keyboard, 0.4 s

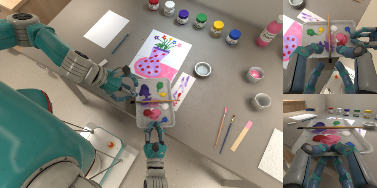R 29 725 183, 1 10 99, 71 70 -8, 5, tips 0 -12 122, 10 0 123, 0 7 123, -6 0 123. L -53 605 275, 64 77 0, 54 -46 -71, 36, tips 0 25 123, 25 0 123, 0 -25 123, -25 0 123. Camera 781, -3 92 40, 100 3 0

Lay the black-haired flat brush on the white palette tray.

R> d16 f1 s16 e8 x5 thumb 0 -1 0 index 0 1 0
